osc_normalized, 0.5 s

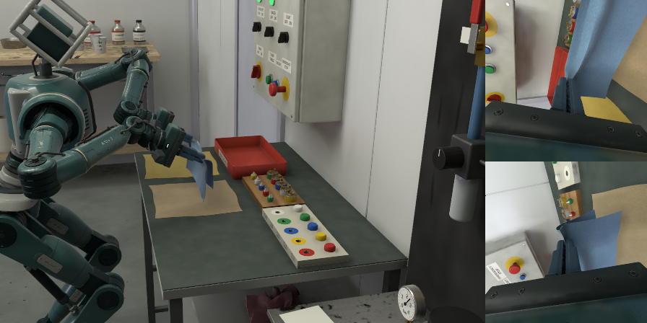R 452 -343 157, 89 0 -45, -45 0 -89, 2. L 447 -157 158, 90 1 -44, -44 0 -90, 2. Base. Camera 197 -1794 679, 24 91 -34, 97 -25 1

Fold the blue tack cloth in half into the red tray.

[-0.010, -0.057, -0.009, 0.000, 0.000, 0.000, 0.93, -0.010, -0.053, -0.011, 0.001, -0.012, 0.004, 0.93, 0.000, 0.000, 0.000]
